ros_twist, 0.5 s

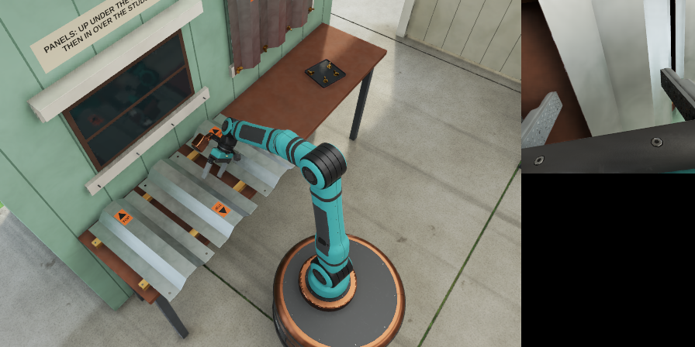R 660 -101 821, 17 70 -69, 16 67 72, 110. Base. Camera -4 717 2289, 27 -51 -82, -90 -43 -3

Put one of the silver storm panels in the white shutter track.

twist: {linear: {x: 0.006, y: 0.032, z: 0.011}, angular: {x: 0.54, y: -0.14, z: -0.02}}
gripper: {position: 0.110}
cmd_vel: {linear: {x: 0.000, y: 0.000}, angular: {z: 0.000}}
